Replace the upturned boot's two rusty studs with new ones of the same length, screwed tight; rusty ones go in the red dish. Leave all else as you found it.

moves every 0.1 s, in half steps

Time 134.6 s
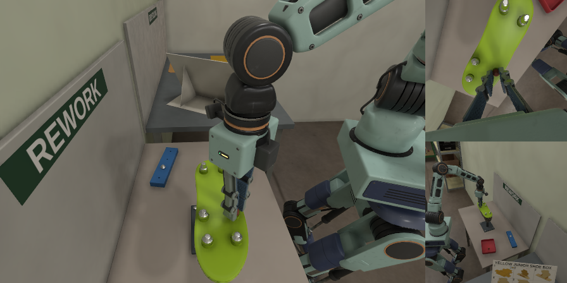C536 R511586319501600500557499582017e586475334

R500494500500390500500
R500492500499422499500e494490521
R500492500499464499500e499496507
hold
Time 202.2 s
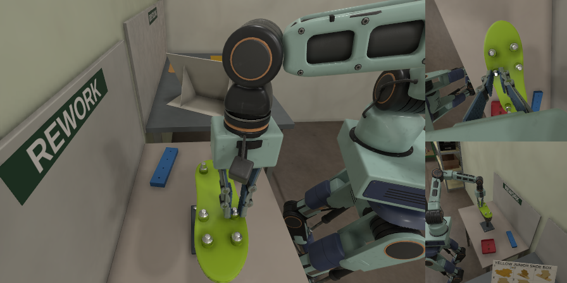C536 R511587319501600499400501500017e595504301

R500500500501610499500e499540477
R500500500500608500500
R500500500500610500500e498538482
R500500500500610500500
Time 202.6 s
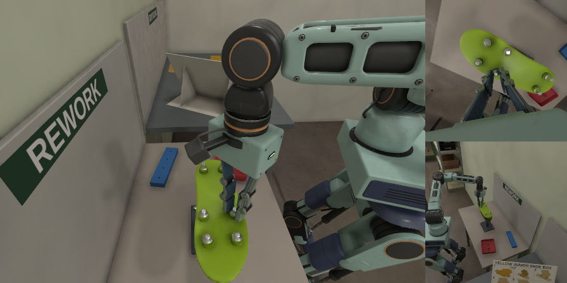C536 R511587319500600499433501575017e595512297

R500500500500608500500e497534486
R500500500500610500500
R500500500500600500500e494530489
R500500500500558500500
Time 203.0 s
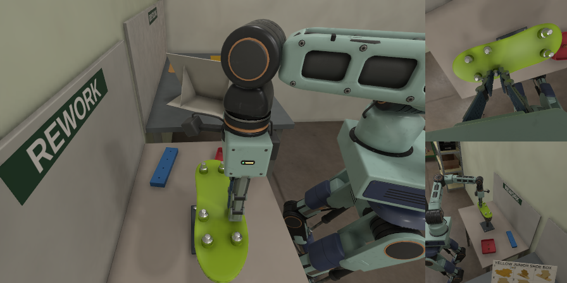C536 R511587319500600499507501600017e594519294

R500500500500520500500
hold
hold
R500500500500500500510
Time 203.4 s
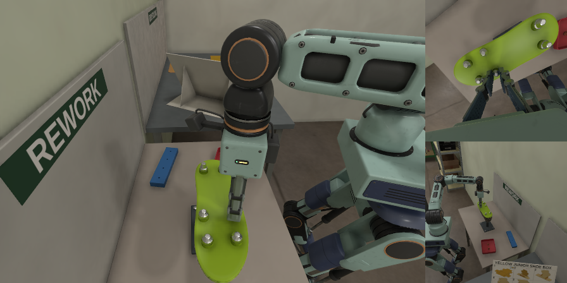C536 R511587319500600499516501599017e594520294

R500500500500500500508
hold
hold
R500500500500490500500
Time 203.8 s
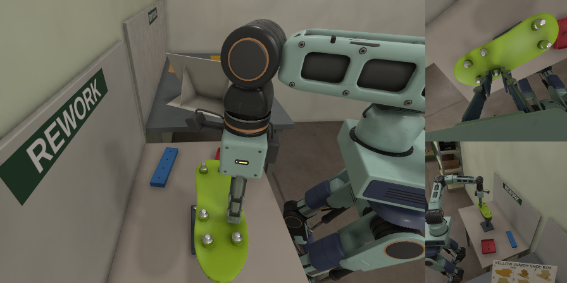C536 R510587319500600499515501599026e594520294

R500500500500454500500
R500498500500418500500e500478508
R500498500500404500500
R500500500500400500500e502472513
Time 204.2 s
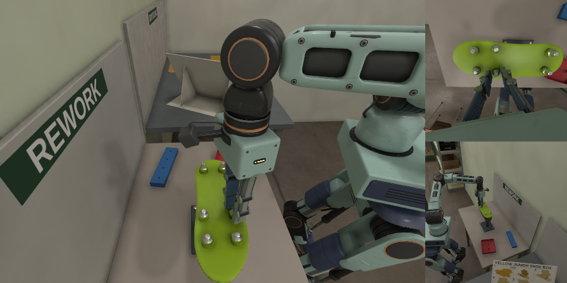C536 R511587319501600499464501593026e594515295

R500500500500402500500
R500500500500402500500e501470514
R500498500500400500500
R500500500500412500500
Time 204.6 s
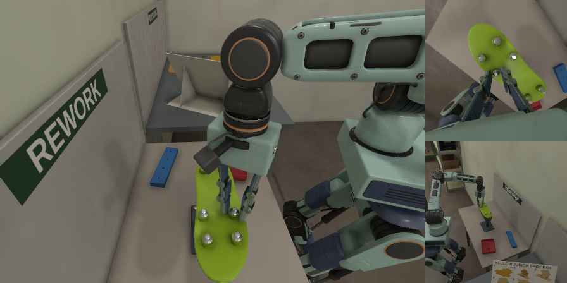C536 R511587319501600499407501536026e595508299

R500500500500448500500e500484508
R500500500500484500500
R500500500
R501500501500500500484
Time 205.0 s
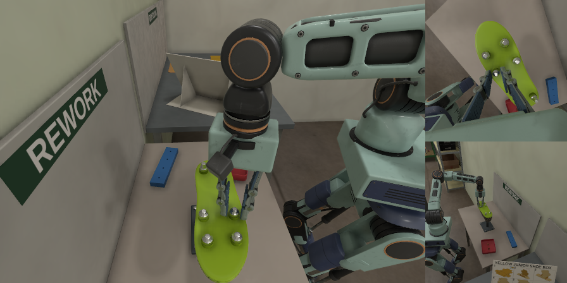C536 R511587319501600499402501521026e595506300

hold
hold
hold
hold
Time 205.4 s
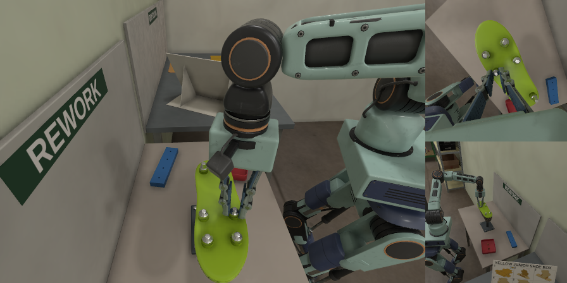C536 R511587319501600499402501521018e595506300

hold
R500500500500506500500
R500500500500532500500
R500500500500556500500
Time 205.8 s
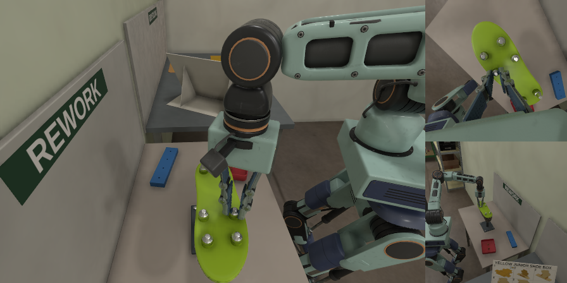C536 R511587319501600499407501537017e595507299

R500500500500564500500e499526486
R500500500500566500500
R500500500500566500500
R500500500500564500500e498524490
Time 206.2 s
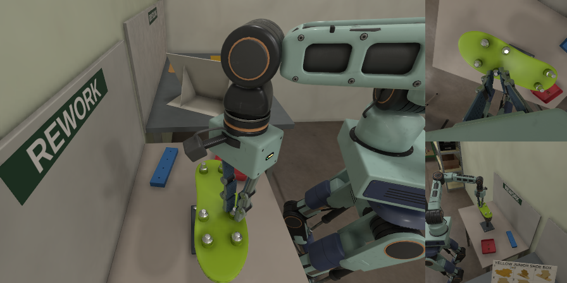C536 R511587319501600499431501573018e595511297

R500500500500562500500
R500500500500560500500
R500500500500552500500
R500500500500540500500
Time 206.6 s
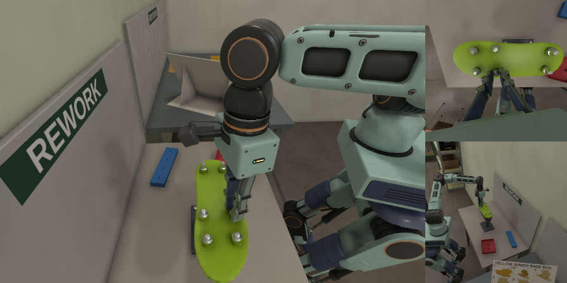C536 R511587319501600499469501595018e594515295

R500500500500524500500
hold
hold
R500500500500500500512
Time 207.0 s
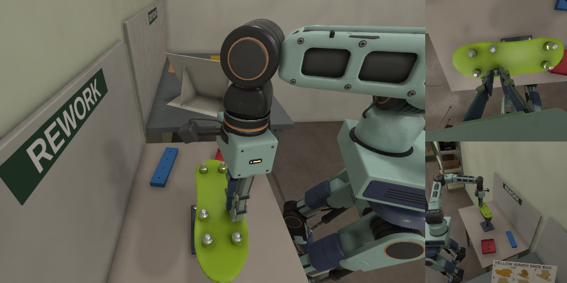C536 R510587319501600499475501597017e594516295

hold
hold
hold
R500496500
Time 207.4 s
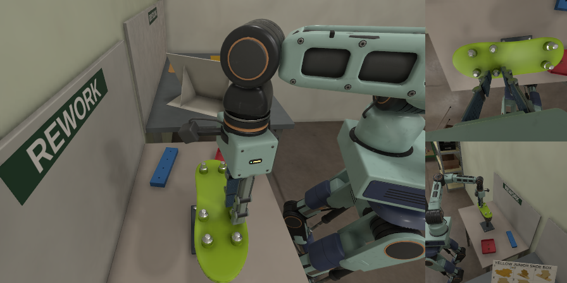C536 R511587319501600499475501597029e594516295

R500486500e501502499
R501470501
R506450503499500504500
R512432505495500512508
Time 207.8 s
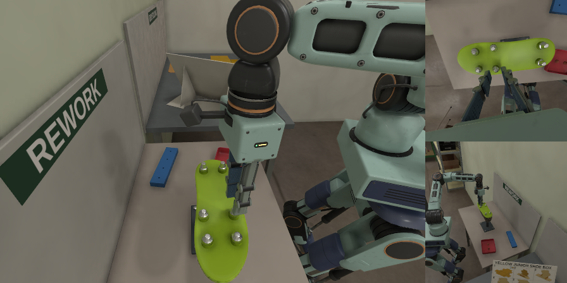C536 R511578319498600498475501597030e596513296

R523430510489500517500
R527440515488500522500e564472505
R519466512492502514500e535512489
Re498544479
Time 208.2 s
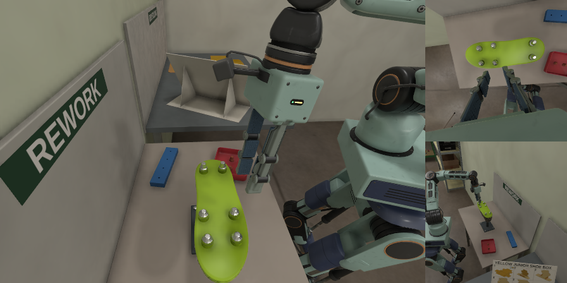C536 R516568322485598491476506597037e607509296

Re481556477
Re475556480
R501498501500500500506e481552482
R512486505495500509500e508528488
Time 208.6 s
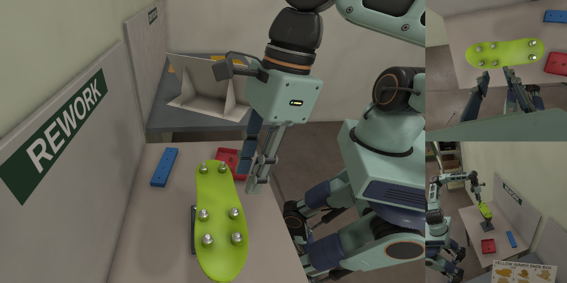C536 R516568322484598491476505597044e603521292

R522472512489500517500e535504494
R519476509492500514500e524510495
R507492504497500506500e494530492
Re478540491
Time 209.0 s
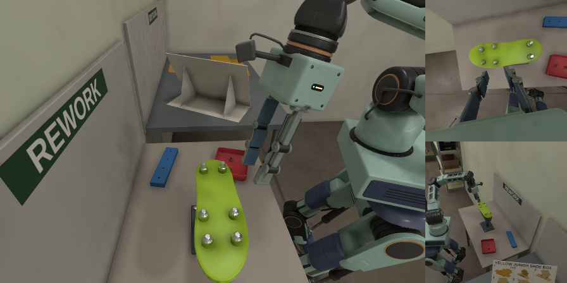C536 R519564323476596486475508596044e606525290

R501498501500500500500e484530494
R506492503496500504500e506500500
R507492504495500506500e517484502
hold
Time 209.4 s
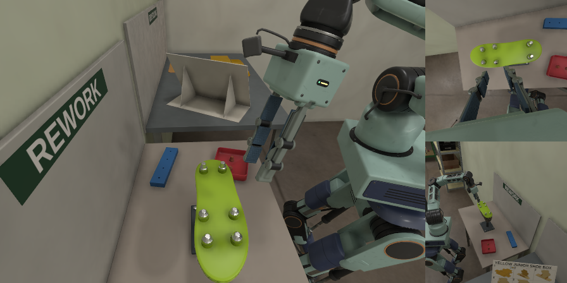C536 R520562324473595484475510596044e607527289

hold
hold
hold
hold
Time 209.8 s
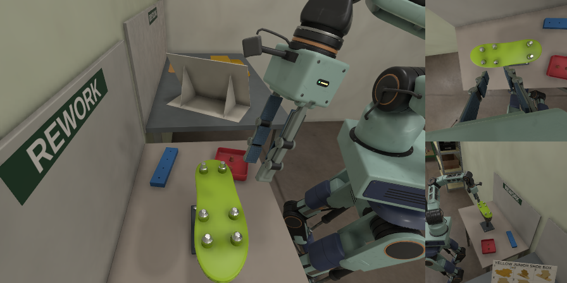C536 R520562324473595484475510596044e607526289

hold
hold
hold
hold
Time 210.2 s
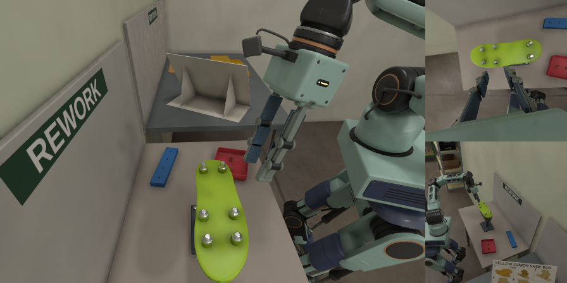C536 R520562324473595484475510596044e607526289

done
